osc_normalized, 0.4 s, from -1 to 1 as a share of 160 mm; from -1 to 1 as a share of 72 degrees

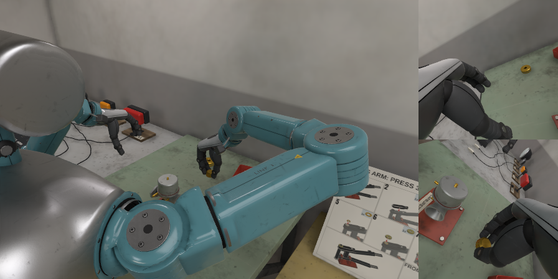R 517 -180 971, 0 0 -100, 49 87 0, 17, tips 15 30 124, 21 62 126, 4 62 125. L 510 72 1033, 17 -26 -95, -98 5 -19, 76, tips 15 -1 125, 21 -92 125, 4 -92 125. Base. Camera -172 -392 1460, 84 26 -47, 30 -95 1

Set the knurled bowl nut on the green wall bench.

[0.031, -0.055, -0.471, 0.000, 0.000, -0.158, 0.97, 0.000, 0.000, 0.000, 0.000, 0.000, 0.000, 0.000, 0.000, 0.000, -0.199, -0.539, -0.027, -0.001, 0.001, -0.091, -0.58, 0.000, 0.000, 0.000, 0.000, 0.000, 0.000, 0.000, 0.000, 0.000, 0.000, 0.000, 0.000]
